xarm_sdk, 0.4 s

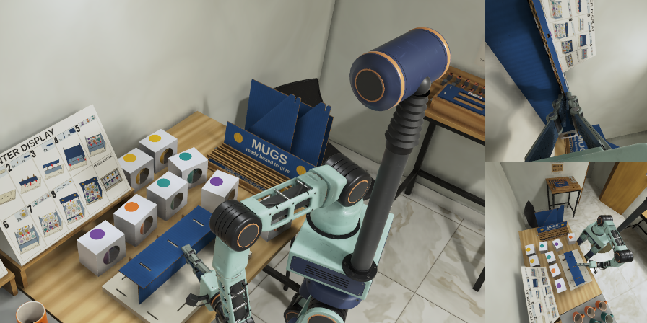R 389 163 80, 83 -56 0, 1 0 100, 3. Base. Camera -108 1189 1388, 26 -72 -64, -91 -40 9
arm.set_servo_cartesian([389.1, 163.4, 80.0, 90.2, 0.3, 55.8])
arm.set_gripper_position(17)
base.move(0.0, 0.0, 0.0)

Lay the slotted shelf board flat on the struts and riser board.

arm.set_servo_cartesian([388.8, 163.0, 78.3, 90.3, 0.3, 55.8])
arm.set_gripper_position(0)
